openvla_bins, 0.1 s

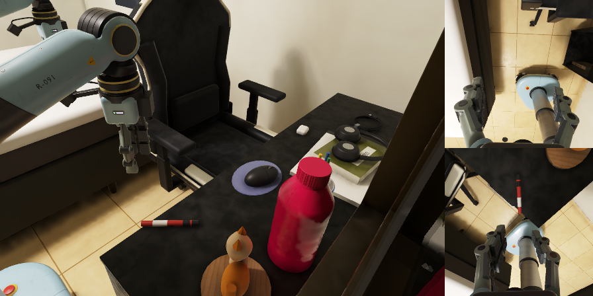R -169 21 534, -2 80 59, 3 59 -80, 46. L -522 -261 893, -3 81 59, 73 42 -54, 104. Camera 536, 3 -81 -59

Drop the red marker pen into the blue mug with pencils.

128 133 132 128 128 128 112 128 134 132 128 128 128 255
